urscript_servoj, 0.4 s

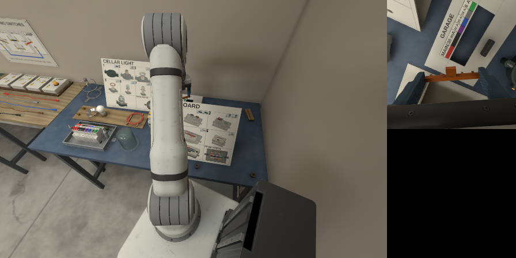R joints 63 38 93 0 50 -20, 328 -517 167, 0 0 -100, -68 -73 0, 85. Torso joints 535. Base. Head -64 51. Camera -43 82 760, 27 -56 -78, -90 -44 0
servoj([1.0923, 0.6546, 1.6145, -0.0009, 0.8682, -0.3424])
rq_move(59)
set_torso([0.535])
set_base([0.000, 0.000, 0.0000])
set_head([-1.1173, 0.8979])

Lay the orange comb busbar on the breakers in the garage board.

servoj([0.9131, 0.6455, 1.6181, 0.0071, 0.8728, -0.6712])
rq_move(84)
set_head([-1.1158, 0.8980])
